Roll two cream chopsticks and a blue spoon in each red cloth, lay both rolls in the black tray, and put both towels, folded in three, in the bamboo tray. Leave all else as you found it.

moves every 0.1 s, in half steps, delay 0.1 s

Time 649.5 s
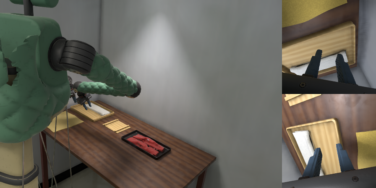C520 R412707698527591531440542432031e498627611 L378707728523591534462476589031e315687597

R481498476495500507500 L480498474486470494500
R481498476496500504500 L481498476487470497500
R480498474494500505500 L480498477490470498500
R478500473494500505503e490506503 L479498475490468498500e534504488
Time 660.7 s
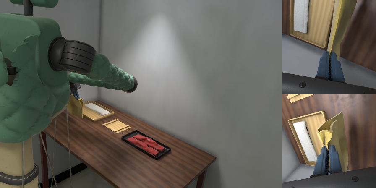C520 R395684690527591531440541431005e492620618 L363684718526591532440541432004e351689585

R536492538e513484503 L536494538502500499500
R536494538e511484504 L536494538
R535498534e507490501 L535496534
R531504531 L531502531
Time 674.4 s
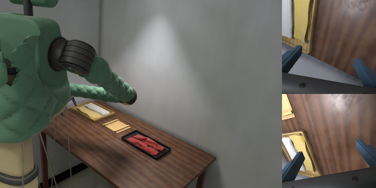C520 R387695655528591532440542432110e493638607 L359695698526591533440542432110e337695563

hold
hold
hold
hold
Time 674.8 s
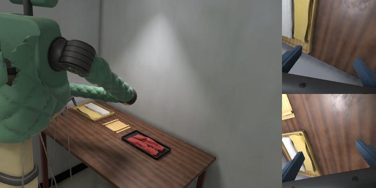C520 R387695655528591532440542432110e493637607 L359695698526591533440542432110e337695563

done
